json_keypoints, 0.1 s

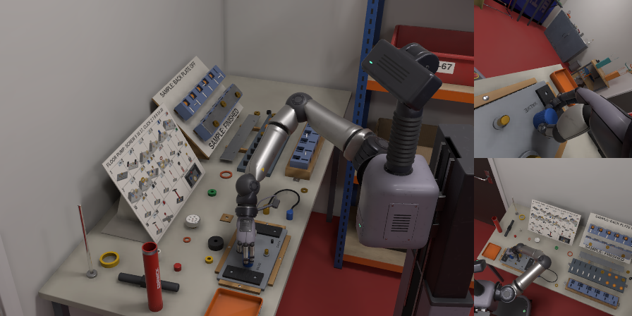R 410 -51 43, 0 1 -100, 5 100 1, 24, tips 11 20 104, 20 55 105, 6 59 106, -8 36 47. Base. Camera 400 1149 1126, 3 -85 -53, -100 -4 0
{"arm": {"points": [410.3, -52.3, 163.3, 409.1, -73.5, 43.1, 411.2, -29.3, 43.4], "thumb": [11.4, 20.3, 104.5], "index": [20.3, 55.5, 105.4], "middle": [5.7, 58.8, 105.6], "ring": [-8.2, 35.9, 47.1]}, "base": [0.0, 0.0, 0.000]}

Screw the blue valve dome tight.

{"arm": {"points": [412.1, -52.4, 163.6, 411.2, -75.5, 43.4, 413.7, -27.6, 43.8], "thumb": [11.5, 17.8, 104.5], "index": [20.3, 58.0, 105.4], "middle": [5.8, 61.4, 105.5], "ring": [-8.2, 35.2, 47.8]}, "base": [0.1, 0.1, 0.000]}
